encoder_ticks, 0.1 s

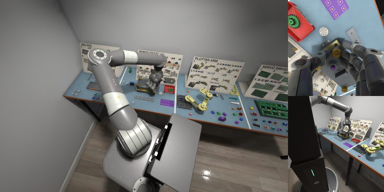R joints 28 71 -74 108 51 85 139, 153 -507 115, 1 3 -100, 42 91 3, 30, tips 0 -27 176, 30 24 178, 0 26 178, -30 24 178. Torso joints 865. Base. Head -64 56. Camera -29 92 873, 25 -50 -83, -90 -44 0
2372,2853,1203,3278,2624,3012,3631,30,0,-27,176,30,24,178,0,26,178,-30,24,178,865,0,0,2048,1320,2684

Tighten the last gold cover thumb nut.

2373,2848,1209,3278,2622,3003,3569,30,0,-27,176,30,25,178,0,26,178,-30,24,178,867,0,0,2048,1320,2684
